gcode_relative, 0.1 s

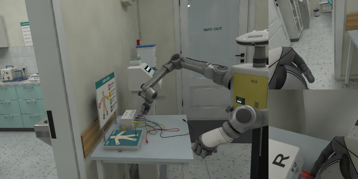R 511 -688 42, 55 1 -83, -49 -80 -34, 0, tips 18 41 123, 19 62 123, 7 49 67, -11 47 60. L 600 206 185, -9 -42 -90, -97 22 0, 10, tips 17 -32 123, 18 -70 124, 7 -47 80, -11 -43 71. Base. Camera 1110 830 652, -34 -91 -23, -93 37 -8

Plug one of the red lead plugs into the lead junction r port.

T1 G91 G1 X0.0 Y0.0 Z0.0 A0.0 B0.0 C0.0 S0.2
T1 M100 (thumb) 0.0 3.0 -1.0
T1 M100 (index) 1.0 -3.0 -1.0
T2 G91 G1 X0.0 Y0.0 Z0.0 A0.0 B0.0 C0.0 S10.0
